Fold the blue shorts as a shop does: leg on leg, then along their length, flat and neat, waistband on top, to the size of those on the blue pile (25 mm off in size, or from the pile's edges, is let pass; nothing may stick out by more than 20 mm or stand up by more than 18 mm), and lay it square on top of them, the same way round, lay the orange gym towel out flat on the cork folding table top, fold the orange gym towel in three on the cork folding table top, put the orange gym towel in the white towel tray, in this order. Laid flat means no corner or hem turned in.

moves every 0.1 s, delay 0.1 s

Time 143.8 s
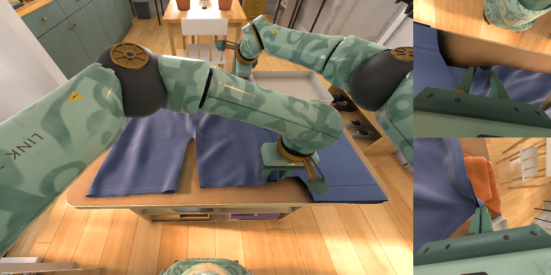C553 R526589396488583554503446584002e571536305 L546607298500600500400500499027e477531295 E500553

hold
hold
L499500500500500500490
hold
L500501500
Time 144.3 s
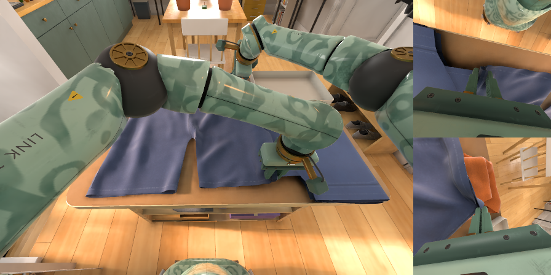C553 R526589396488583554503446584002e571536305 L546607298500600500400500499017e477531296 E500553

hold
L500501500500500500492
hold
hold
hold
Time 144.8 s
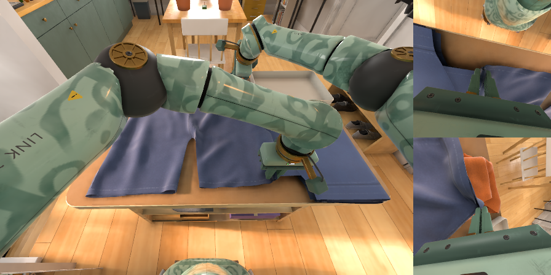C553 R526589396488583554503446584002e571536305 L546607298500600500400500499011e477531296 E500553

L499501499500500500495
L499501499500500500495
hold
hold
hold
